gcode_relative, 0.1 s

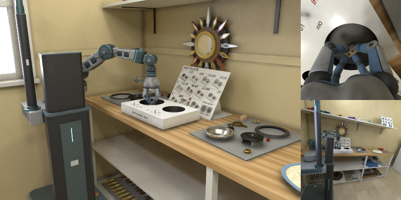R -322 -495 70, 0 0 -100, 5 -100 0, 17, tips 0 -18 155, 24 0 156, 0 18 155, -23 0 156. Base. Camera -1688 442 505, 80 -54 -25, -56 -83 -2

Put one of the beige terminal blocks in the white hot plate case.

G91 G1 X-0.6 Y-1.0 Z0.9 A0.0 B0.0 C0.0 S1.8
